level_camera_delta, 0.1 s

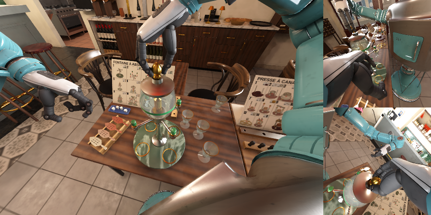R -12 146 266, 1 100 0, -100 1 -8, 18, tips 15 30 124, 23 63 125, 6 63 125. L -249 248 178, 10 88 -47, -98 0 -21, 34, tips 15 -13 111, 16 -81 111, 6 -43 74. Base. Camera 575, 0 74 67, 100 0 0

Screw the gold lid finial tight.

R500499500500552501485t503517495i498490497m499493496 L500500500500500500500t500500500i500500500m500500500 B500500500
